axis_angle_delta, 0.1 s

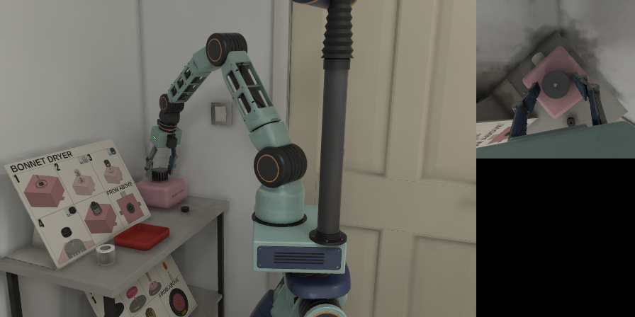R 458 -431 124, 25 -25 -94, -71 -70 0, 80. Base. Camera 87 1095 527, 5 -97 -22, -100 -5 0

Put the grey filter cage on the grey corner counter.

gripper: 5.2
base: 0.0 0.0 0.0
